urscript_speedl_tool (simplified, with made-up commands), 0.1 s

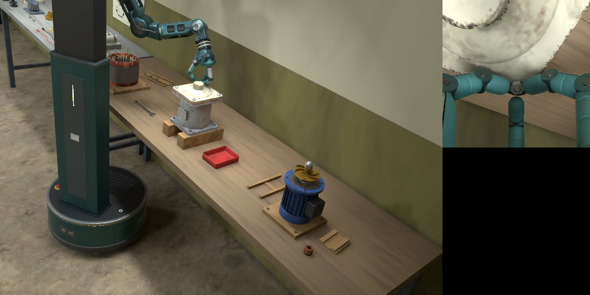R 15 762 1838, 0 100 -1, -57 1 82, 18, tips 0 -17 137, 15 9 137, -15 8 136. Base. Camera 986, 7 51 86, 99 -13 0

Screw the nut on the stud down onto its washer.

speedl(in_tool([-0.001, -0.001, 0.004, 0.03, -0.03, 1.01]), a=5)
rq_move(225)
set_thumb([0.000, 0.000, 0.000])
set_index([0.000, 0.000, 0.000])
set_middle([0.000, 0.000, 0.000])
set_base([0.000, 0.000, 0.00])
